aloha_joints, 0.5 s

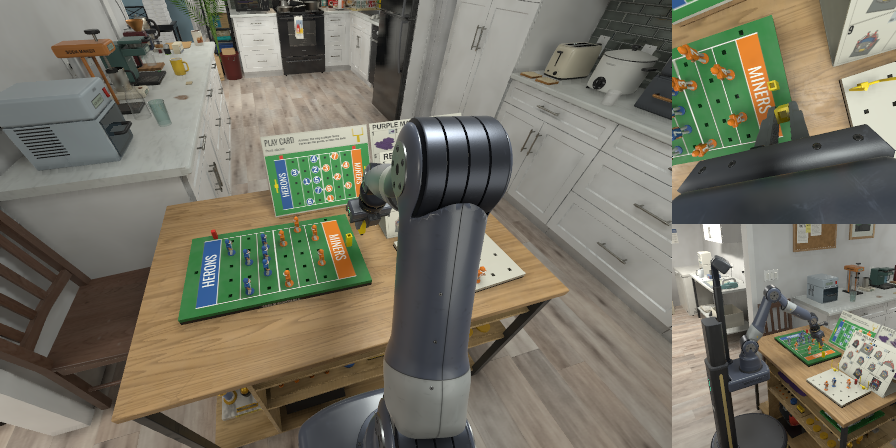R joints 12 33 89 7 39 -19, 573 -90 164, 35 1 -94, 3 -100 1, 17. Torso joints 476. Base. Head -14 44. Camera 21 133 726, 70 -18 -69, -25 -97 0
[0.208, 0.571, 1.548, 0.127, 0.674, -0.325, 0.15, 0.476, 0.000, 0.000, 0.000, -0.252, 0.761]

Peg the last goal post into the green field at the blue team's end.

[-0.124, 0.596, 1.505, -0.048, 0.689, 0.134, 0.00, 0.476, 0.000, 0.000, 0.000, -0.252, 0.761]
